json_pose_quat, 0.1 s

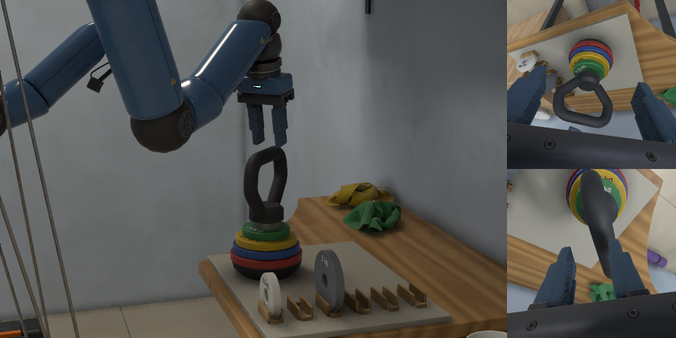R 529 -116 285, 16 4 -99, -22 98 0, 38. L 439 92 295, 17 -41 -90, 89 45 -3, 94. Base. Camera -609 -1187 580, 70 68 -22, 70 -72 -1
{"right": {"position": [0.529, -0.116, 0.285], "rotation": [0.081, -0.108, 0.991, 0.010], "gripper": 0.038}, "left": {"position": [0.439, 0.092, 0.295], "rotation": [0.185, 0.507, 0.831, -0.132], "gripper": 0.094}, "base": [0.000, 0.000, 0.000]}

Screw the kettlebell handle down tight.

{"right": {"position": [0.538, -0.102, 0.281], "rotation": [0.067, -0.138, 0.988, 0.009], "gripper": 0.056}}
